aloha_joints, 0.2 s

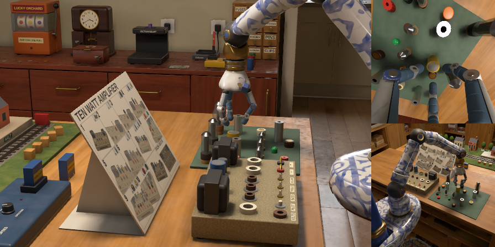R joints 1 35 -33 96 22 56 -36, 500 -203 102, 0 0 -100, 99 -10 0, 44, tips 0 -30 146, 26 15 147, -26 15 146. Torso joints 509. Base. Camera 341 1435 594, 17 -94 -30, -98 -18 0
[0.015, 0.612, -0.577, 1.670, 0.390, 0.981, -0.630, 0.31, 0.000, -0.030, 0.146, 0.026, 0.015, 0.147, -0.026, 0.015, 0.146, 0.509, 0.000, 0.000, 0.000]

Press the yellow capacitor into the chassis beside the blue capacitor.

[0.023, 0.628, -0.567, 1.688, 0.401, 0.942, -0.639, 0.31, 0.000, -0.030, 0.147, 0.026, 0.015, 0.147, -0.026, 0.015, 0.146, 0.509, 0.000, 0.000, 0.000]
